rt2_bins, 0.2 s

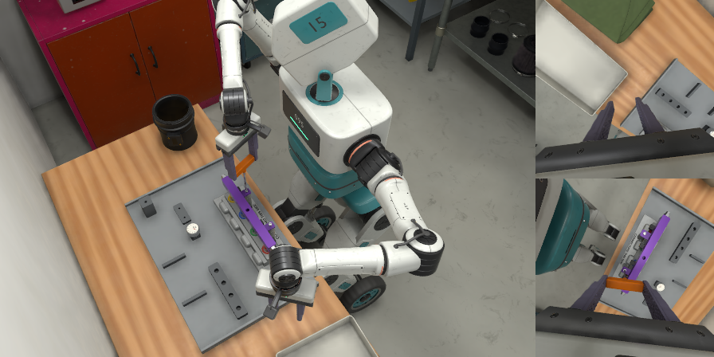R 333 2 246, 0 0 -100, 93 37 0, 79. L 428 427 208, 0 0 -100, 74 -67 0, 50. Base. Camera 652 873 1464, -24 -53 -81, -88 47 -5

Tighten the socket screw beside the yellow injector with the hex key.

0 128 128 132 128 128 173 118 128 128 128 128 128 128 156 128 128 128
